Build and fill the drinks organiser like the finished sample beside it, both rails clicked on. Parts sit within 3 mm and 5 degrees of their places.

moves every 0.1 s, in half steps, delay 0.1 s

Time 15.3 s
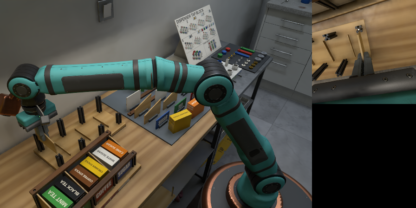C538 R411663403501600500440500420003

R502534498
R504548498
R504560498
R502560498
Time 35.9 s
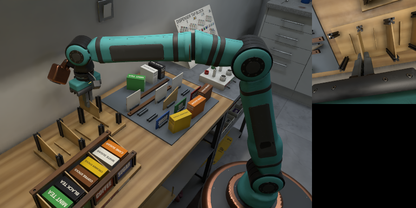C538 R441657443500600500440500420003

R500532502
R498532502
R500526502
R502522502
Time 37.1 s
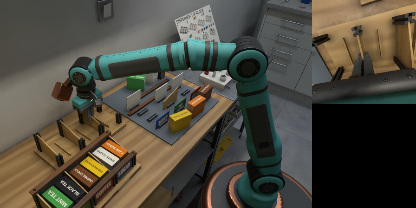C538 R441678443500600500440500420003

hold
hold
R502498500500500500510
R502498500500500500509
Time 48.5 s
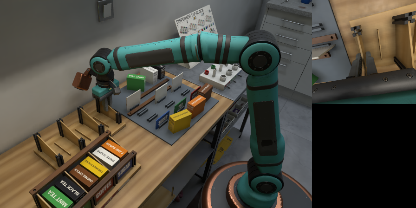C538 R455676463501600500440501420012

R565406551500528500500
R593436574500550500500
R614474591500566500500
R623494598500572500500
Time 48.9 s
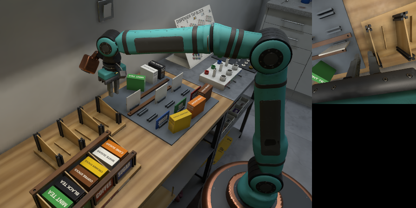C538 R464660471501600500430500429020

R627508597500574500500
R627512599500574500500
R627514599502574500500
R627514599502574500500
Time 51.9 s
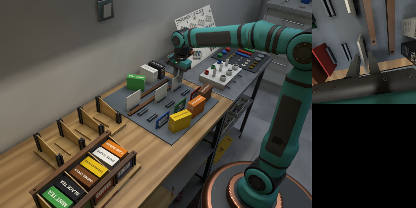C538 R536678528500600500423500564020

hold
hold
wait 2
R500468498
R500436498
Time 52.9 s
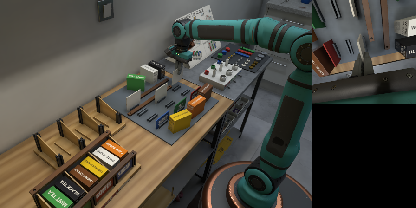C538 R536664528500600500423500564003

R405430420500498498500
R387462405
R379484398502498500500
R376496394502498500500
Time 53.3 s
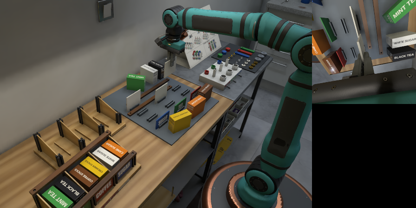C538 R522650516501600501422500563003

R374500394
R374502394
R376500394500500500500
R376500394502498500500
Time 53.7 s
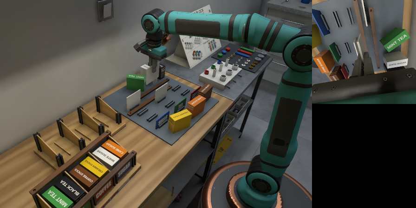C538 R500650499502600502422500562003

R376500394502498500500
R375502396
R375502396500500498500
R375500396502498498500
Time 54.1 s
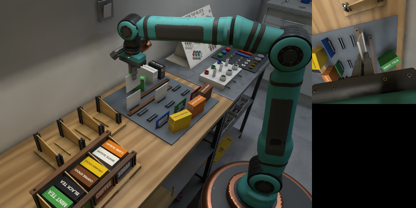C538 R482650483503600504421500562003

R377500396
R377500396
R377500398500500500500
R377500398500498500500
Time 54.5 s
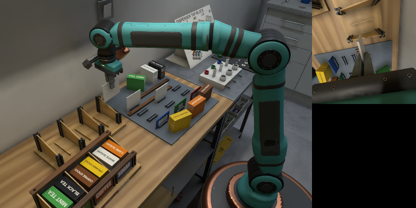C538 R457650464504600505421500561003

R377500398502498500500
R379500396
R379500396502500500500
R379500398
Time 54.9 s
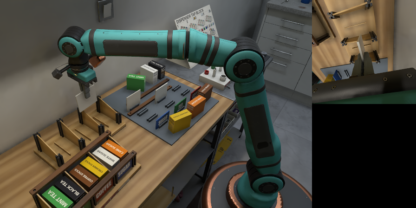C538 R439650448505600506420500561003

R383500402500498498500
R390500409500498498500
R409498424
R433498442
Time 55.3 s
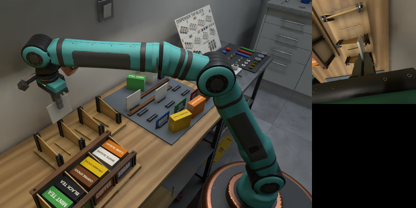C538 R415650429506600508420500560003

R463496467
hold
hold
R502496500
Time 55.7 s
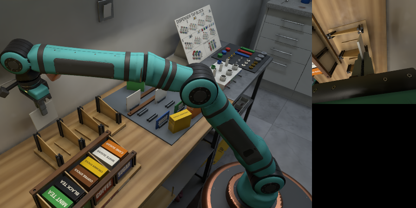C538 R406651422506600507420501560003

hold
R502498500502500500500
hold
hold
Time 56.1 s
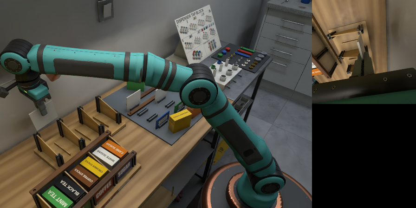C538 R406651422506599508420500560003

hold
hold
hold
R504494502
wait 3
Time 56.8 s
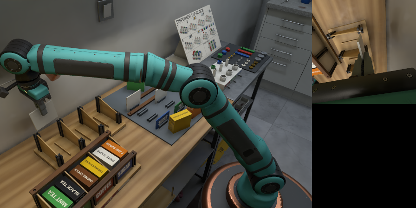C538 R406651422506599508420500560003

hold
R502504500
R502514500
R502518500
R502518500
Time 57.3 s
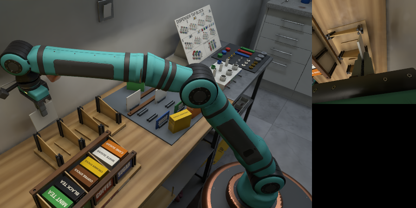C538 R406652422506599508420500560003

R502514498
R500510498498500502500
R502508500494500505500
R506510503489500509500
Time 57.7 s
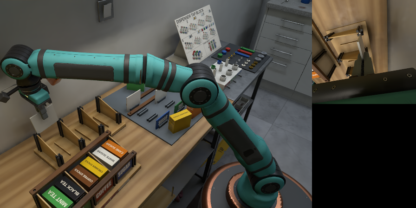C538 R406655422506600508420500560003

R506522505487500509500
R506534505489500509500
R504556504
R504570504
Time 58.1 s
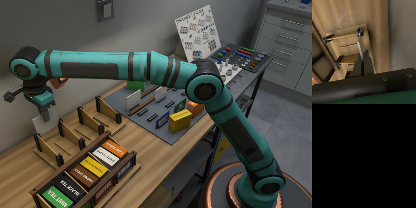C538 R406660422501600501420500560003

R504578502
R504574502
R504552500
R504528500
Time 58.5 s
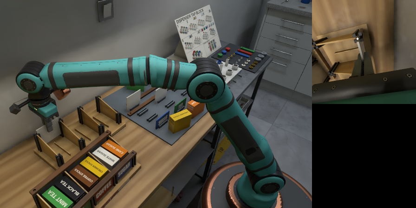C538 R407673422501600500420500560003

R502510500
hold
hold
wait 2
R502498502500500500510
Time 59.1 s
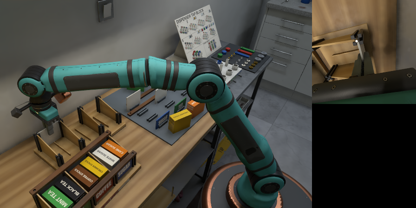C538 R406676422501600500420500560003

R502498502500500500509
hold
R504496500
hold
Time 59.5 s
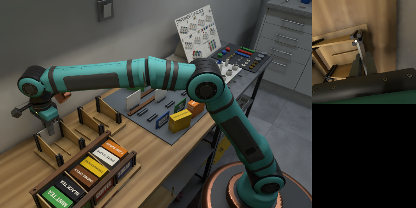C538 R406676423501600500420501560012

hold
hold
R502468500
R506438503500500500508
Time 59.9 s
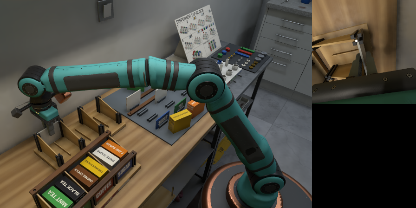C538 R407676423501600500420500560012

R528410518
R553404538
R586424561
R609452579
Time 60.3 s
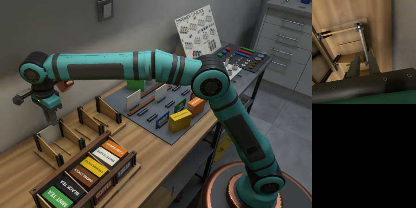C538 R410664425501600500420501560020

R624482590500502500500
R628498593
R630506593500502500500
R630508593500502500500
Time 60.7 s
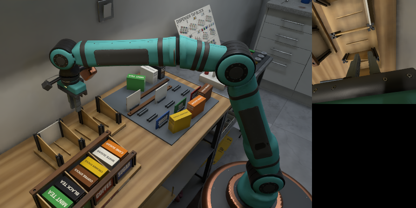C538 R429659439500600500420500560020

R630508593
R631506595
R630508593502502500500
R630508593
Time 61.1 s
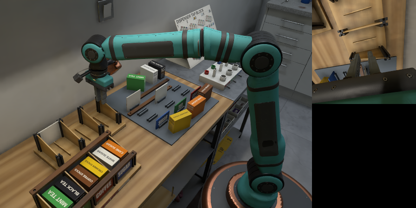C538 R454661457500600499421500561020

R630508593
R630508593500502500500
R631508595
R631508595
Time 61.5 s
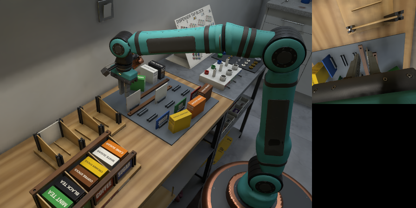C538 R476663473500600499422500562020

R629508595
R628508593502502498500
R624506590
R618506584
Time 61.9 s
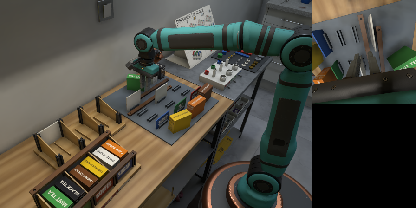C538 R498665489500600499422500563020

R598504570502502500500
R573504554
R543502530
R519500514
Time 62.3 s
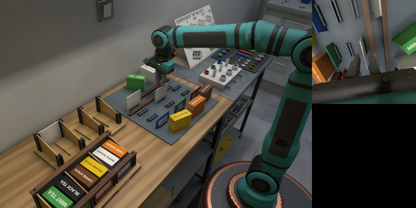C538 R513666501499600499423500564020

hold
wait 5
R500498498
hold
hold
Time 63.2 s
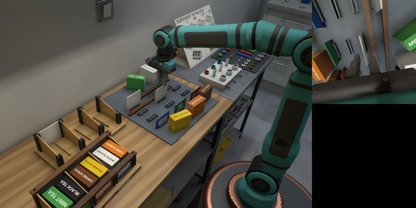C538 R515667502500600500423500564020

hold
R502518498
R502540498
R502556500
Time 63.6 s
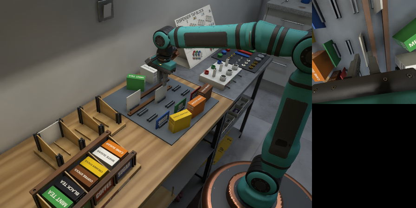C538 R514668502500600500423500564020

R502556500
R502544500
R502526500
R502512500
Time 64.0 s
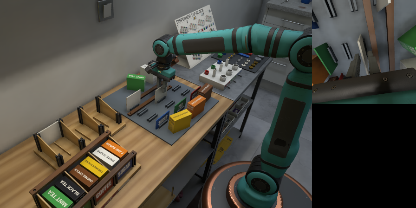C538 R514677502500600500423500564020

hold
hold
R502498498500500500480
hold
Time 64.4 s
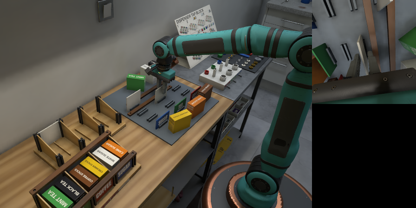C538 R515679502500600500423500564020

hold
hold
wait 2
R502470500
R500438500
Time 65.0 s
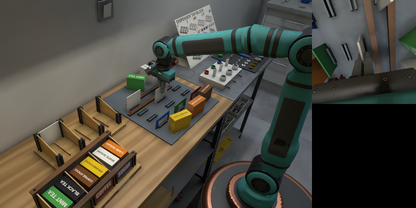C538 R515678501500600500423500564003

R494400495
R483380487
R451386466
R419408445502498498500
